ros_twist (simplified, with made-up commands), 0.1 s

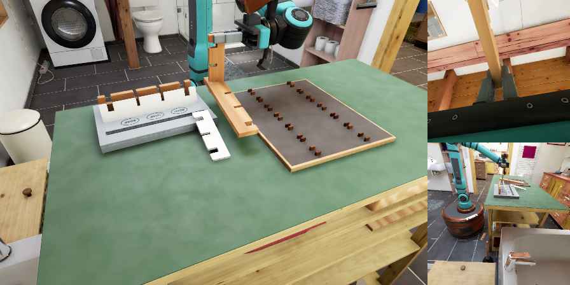R 570 83 1047, 38 -92 0, 92 38 0, 12. Base. Camera 1261 112 1253, -79 -4 -62, -5 100 0

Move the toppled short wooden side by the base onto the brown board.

twist: {linear: {x: 0.004, y: -0.010, z: 0.000}, angular: {x: 0.00, y: 0.00, z: 0.00}}
gripper: {position: 0.000}
cmd_vel: {linear: {x: 0.000, y: 0.000}, angular: {z: 0.00}}
